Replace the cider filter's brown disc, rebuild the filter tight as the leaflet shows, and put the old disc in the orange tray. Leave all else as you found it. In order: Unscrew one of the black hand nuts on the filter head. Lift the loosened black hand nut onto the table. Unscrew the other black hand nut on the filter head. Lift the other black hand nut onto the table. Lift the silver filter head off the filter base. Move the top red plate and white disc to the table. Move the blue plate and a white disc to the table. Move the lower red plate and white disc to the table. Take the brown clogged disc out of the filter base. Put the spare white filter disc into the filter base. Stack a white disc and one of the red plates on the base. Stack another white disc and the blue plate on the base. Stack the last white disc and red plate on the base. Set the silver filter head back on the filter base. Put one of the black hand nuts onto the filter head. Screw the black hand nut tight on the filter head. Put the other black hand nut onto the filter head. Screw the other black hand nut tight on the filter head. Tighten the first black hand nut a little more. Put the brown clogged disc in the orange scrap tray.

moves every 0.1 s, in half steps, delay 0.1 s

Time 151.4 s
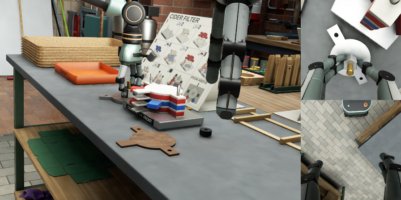C516 R522524352500600500515500599126t500425646i512574647m488574647e447492354 L489574532500600500451500413025t500522647i512479647m488480648e414489522

Lt500473485i500522490m500521490
Lt500466480i500528487m500528487
hold
L498490500t500467481i500529487m500528488
L498482500
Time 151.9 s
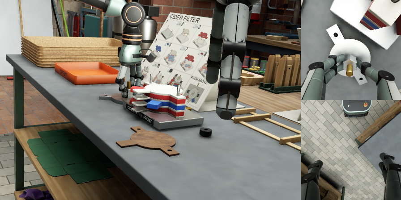C516 R522524352500600500515500599126t500425646i512574647m488574647e447492354 L489574532500600500451500413022t500519644i512480646m488481646e414489522

L500462498
L500440498
L504418496500502498500
L508404495500506500500
L518400493500512500500
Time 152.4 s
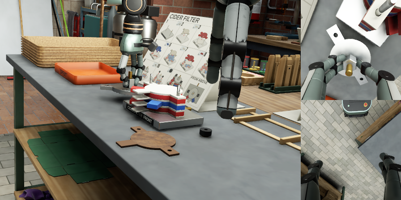C516 R522524352500600500515500599126t500425646i512574647m488574647e447492354 L490561532500600500450500414021t500519644i512480646m488481646e414475530

L529408492500518500500
L547426489500526500500
L559452486500534500500
L571472478500544500500
L576486469500550500500
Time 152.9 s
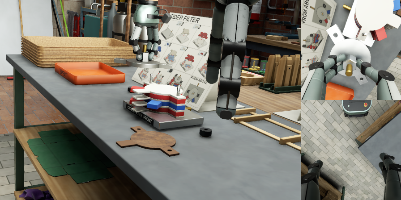C516 R522524352500600500515500599126t500425646i512574647m488574647e447492354 L503544530500600500430500428021t500519644i512480646m488481646e425481525

L564492446500556500500
L545492425502562498500
L515492415502558498500
L496494410500552498500
L489496417500544498500
